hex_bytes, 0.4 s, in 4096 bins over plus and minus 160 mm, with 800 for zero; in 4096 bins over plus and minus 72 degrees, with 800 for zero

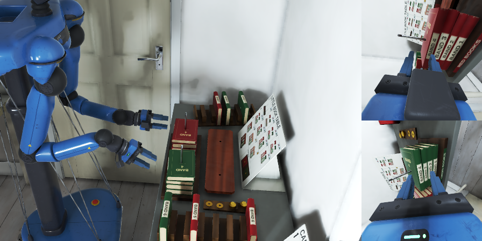R -111 1052 1222, 81 58 5, -58 81 -3, 43. L -58 1063 1528, 99 9 -5, -9 100 1, 41. Base. Camera 1209, 1 57 82, 100 -2 0

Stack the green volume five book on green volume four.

8008008008008008008C055E71173D6BD7AB7EB912800800800
